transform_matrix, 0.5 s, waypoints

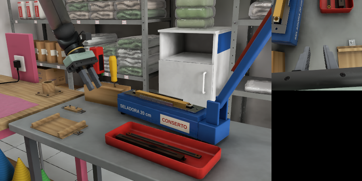R 543 -167 921, -14 -55 -83, -97 23 1, 28. Base. Camera -240 -616 1169, 89 34 -29, 35 -94 -3
matrix: -0.191 -0.972 -0.137 0.543 -0.803 0.235 -0.548 -0.167 0.565 0.005 -0.825 0.921; gripper: 0.028
base: 0.000 0.000 0.000

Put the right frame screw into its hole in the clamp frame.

matrix: -0.145 -0.985 -0.096 0.584 -0.827 0.174 -0.534 -0.064 0.543 0.002 -0.840 0.859; gripper: 0.024
